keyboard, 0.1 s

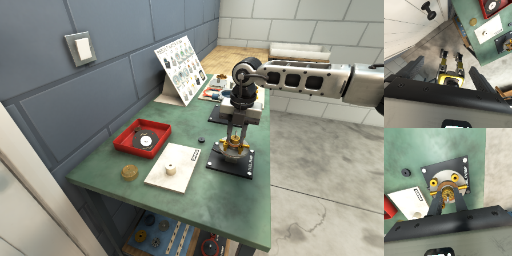R 137 357 442, 0 100 0, 94 0 -33, 27. L -267 2 163, 0 100 0, 91 0 42, 110. Base. Head -25 36. Camera 460, 0 59 81, 100 0 0

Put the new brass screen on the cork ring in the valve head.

R> z13
